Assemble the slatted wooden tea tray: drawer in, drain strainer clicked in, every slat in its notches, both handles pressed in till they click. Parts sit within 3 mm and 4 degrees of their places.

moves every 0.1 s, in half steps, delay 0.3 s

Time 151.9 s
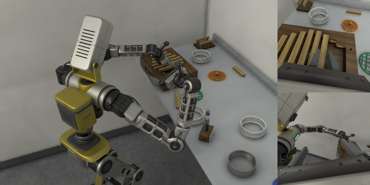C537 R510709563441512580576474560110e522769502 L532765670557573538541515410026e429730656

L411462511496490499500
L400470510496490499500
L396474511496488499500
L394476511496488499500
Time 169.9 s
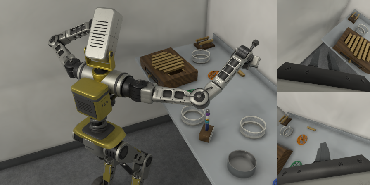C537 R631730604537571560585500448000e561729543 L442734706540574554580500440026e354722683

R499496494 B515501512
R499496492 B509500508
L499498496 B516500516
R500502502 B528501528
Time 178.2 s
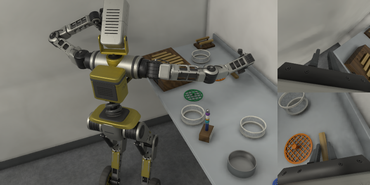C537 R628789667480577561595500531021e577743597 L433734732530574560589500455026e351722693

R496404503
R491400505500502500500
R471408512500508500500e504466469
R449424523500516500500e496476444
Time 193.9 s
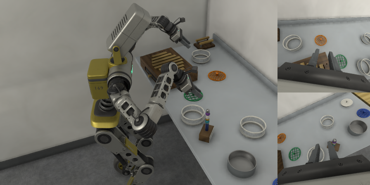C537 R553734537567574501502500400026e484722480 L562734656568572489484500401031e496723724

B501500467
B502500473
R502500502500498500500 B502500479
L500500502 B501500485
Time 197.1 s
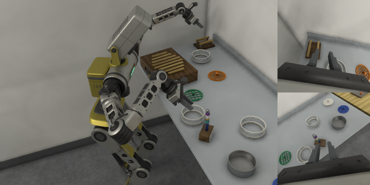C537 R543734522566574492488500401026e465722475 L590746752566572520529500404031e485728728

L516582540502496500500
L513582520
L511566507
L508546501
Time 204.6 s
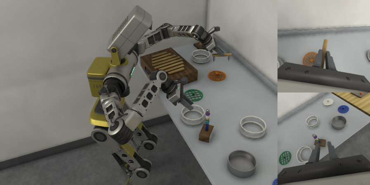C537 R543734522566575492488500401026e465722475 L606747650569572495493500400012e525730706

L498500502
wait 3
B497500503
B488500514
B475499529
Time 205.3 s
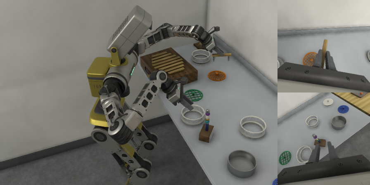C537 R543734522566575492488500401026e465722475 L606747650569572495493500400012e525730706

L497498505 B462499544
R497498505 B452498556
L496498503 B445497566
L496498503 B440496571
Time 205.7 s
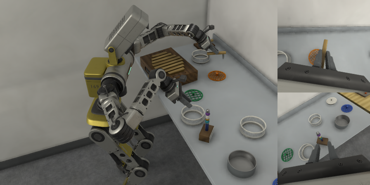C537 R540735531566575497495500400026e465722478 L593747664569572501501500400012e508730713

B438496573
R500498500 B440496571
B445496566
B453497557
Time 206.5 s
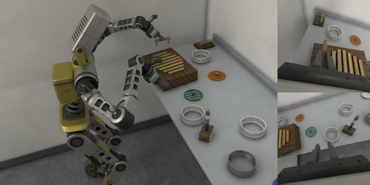C537 R514734573563574521533500405026e465722496 L514746716565572526538500407012e417730730

L506502499
L502500500
hold
hold
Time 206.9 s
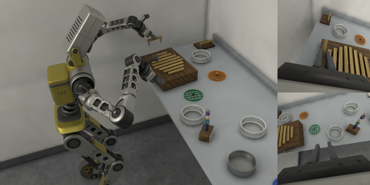C537 R513735574562575523535500406026e464722497 L509747718564572528540500408012e411730729

hold
L504518497
L506536497
L508554497
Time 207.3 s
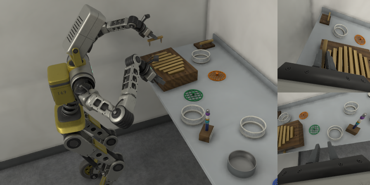C537 R513734574563575523535500406026e464722497 L509747718564572528540500408012e411730729

L507562495500498500500
L506556497
L504540497
L500522500
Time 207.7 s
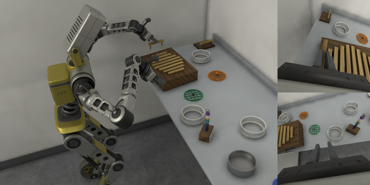C537 R512734574563575523535500406026e464722497 L510757717563572528541500409012e411734729

hold
L500500500
hold
hold
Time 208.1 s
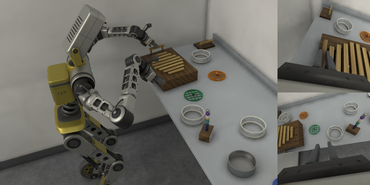C537 R512734574563574523535500406026e464722497 L511762717563572529541500409012e411736729

hold
L500504500
L500510500
L500512500
L500512500
L500514500
L500516500
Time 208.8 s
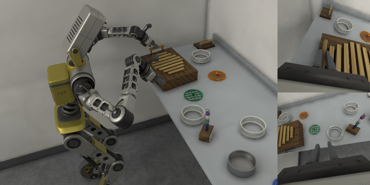C537 R512734574563575523535500406026e464722497 L511764717563572529541500409012e411736729

L500510500
hold
hold
L500512500
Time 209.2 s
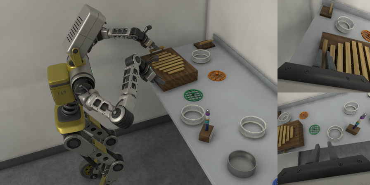C537 R512734574563574523535500406026e464722497 L511766717564572529541500409012e410737729

L502518502
L502524502
L504530501
hold
hold
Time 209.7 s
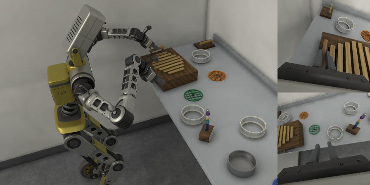C537 R512734574563574523535500406026e464722497 L511766717564571529541500409012e410737729

hold
L505536503
L505540503
L505542503
hold
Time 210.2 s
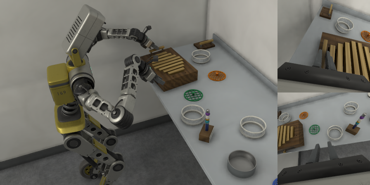C537 R512734574563574523535500406026e464722497 L511766717565570529541500409012e410738729

hold
L509546505
L513548506
hold
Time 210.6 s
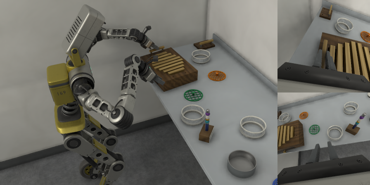C537 R512734574563574523535500406026e464722497 L511766717566570529541500409012e410738729

L511548507
hold
hold
L505528503
L500510502
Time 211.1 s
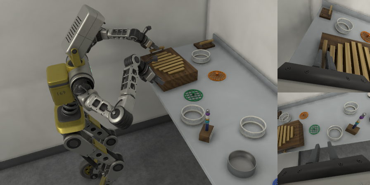C537 R512734574563574523535500406026e464722497 L511766717566569530541500409012e410738729

L500500500
L500496500
L500496500
L500496500
hold
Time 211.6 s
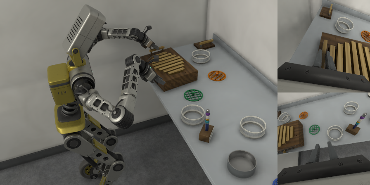C537 R513734574563575523535500406026e464722497 L511766717564571529541500409012e411738729

hold
L498488498
L496480499
L496484499
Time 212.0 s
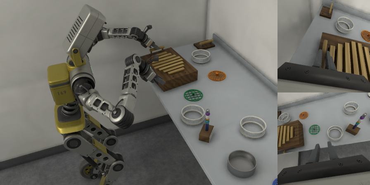C537 R513734574563574523535500406026e464722497 L511765717563572529541500409012e411737729

L498494498
hold
hold
hold
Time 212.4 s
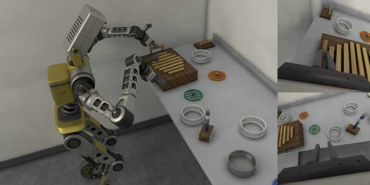C537 R512734574563574523535500406026e464722497 L511762717563572529541500409012e411736729

L500504500
L502510502
L502512502
L500514500
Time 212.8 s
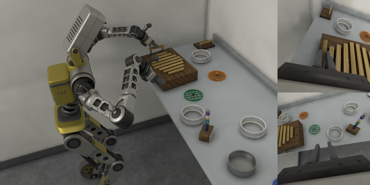C537 R512734574563575523535500406026e464722497 L511763717563572529541500409012e411736729

L500514500
L500516500e494498503
hold
L500506500
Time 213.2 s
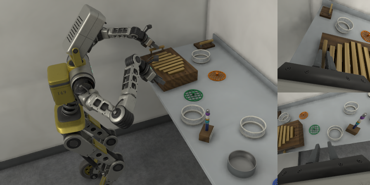C537 R512734574563575523535500406026e464722497 L511765717563572529541500409012e411737729

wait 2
L500512500
L502518502
L502522502
L504528501
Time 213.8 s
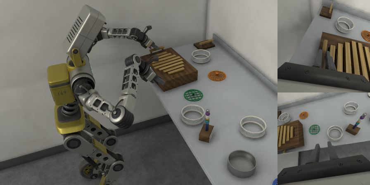C537 R512734574563574523535500406026e465722497 L511766717564571529541500409012e410737729

L505534503
L505540503
hold
hold
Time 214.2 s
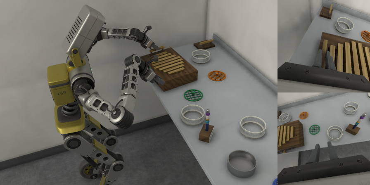C537 R512734574563574523535500406026e464722497 L511766717565570529541500409012e410737729

L509546505
L513548506
L513548506
hold
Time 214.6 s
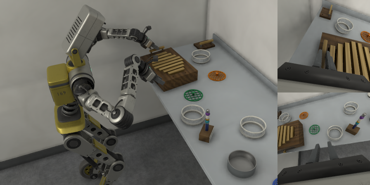C537 R512734574563574523535500406026e464722497 L511766717565570529541500409012e410737729

hold
L507528505
L500510502
L500500500
L500496500
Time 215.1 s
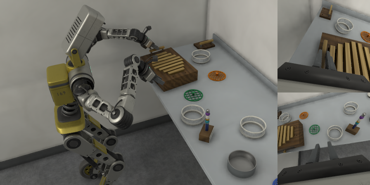C537 R512734574563574523535500406026e464722497 L511766717565570529541500409012e410737729

L500494500
L500496500
hold
hold
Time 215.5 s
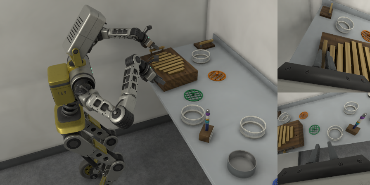C537 R513734574563575523535500406026e465722497 L511766717563572529541500409012e411737729

L500488500
L498478500
L498482498
hold
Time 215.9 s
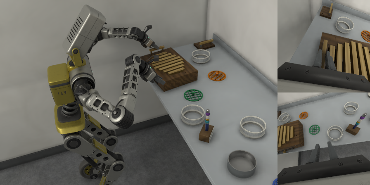C537 R513734574563575523535500406026e465722497 L511764717563572529541500409012e411737729

hold
hold
hold
L500506500
L500510502
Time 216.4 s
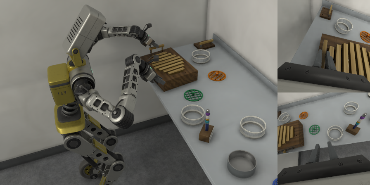C537 R512734574563575523535500406026e465722497 L511762717563572529541500409012e411736729

L500512502
L500514500
L500516500
L500514500
L500510500
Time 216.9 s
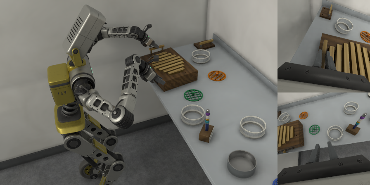C537 R512734574563575523535500406026e465722497 L511765717564572529541500409012e411737729

hold
hold
L500502500
L500500500500500502510
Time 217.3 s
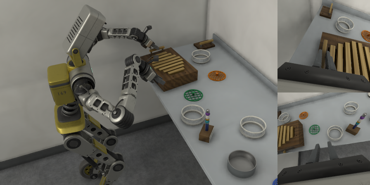C537 R512734574563574523535500406026e465722497 L511766717564571529541500409012e411737729

L500500500500500502509
hold
hold
L500498500
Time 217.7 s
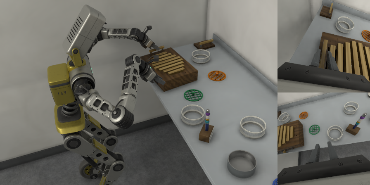C537 R512734574563575523535500406026e465722497 L511766717564572529541501409021e411737729

L498484500
L498470500498500502495
L500474500494500513500
L502488500489500524495
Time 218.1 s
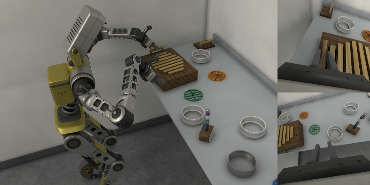C537 R513734574563575523535500406026e465722497 L511765717563572529541500409021e411737729

L504500499486500530500
L502502502484500533497
L502502500485500535500
L500502500485500535493
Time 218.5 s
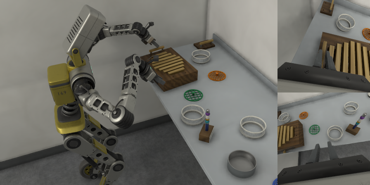C537 R512734574563574523535500406026e465722497 L511762717552582524541500409011e417734727

L500500500486500532500
L500500500488500530500
L500502500491500521500
L500502500494500513500
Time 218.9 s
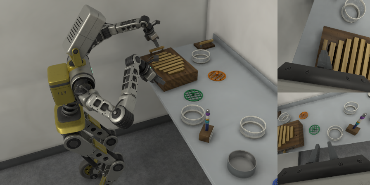C537 R512734574563574523535500406026e465722497 L511762717530594513541500409000e427731722

L500504500
L500508500
L500514500
L500516502
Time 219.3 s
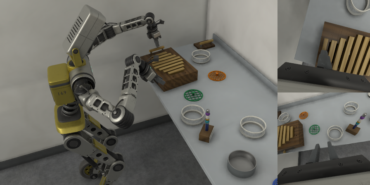C537 R512734574563574523535500406026e465722497 L512762717519598508541500409000e432729718

L500512500
hold
hold
hold
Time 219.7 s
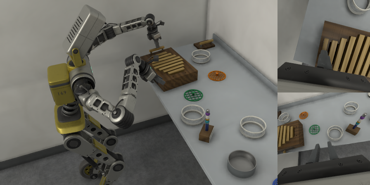C537 R512734574563574523535500406026e465722497 L512764717520598508541500409000e432730718

L500512502
L500518502
L500524502
L500530502
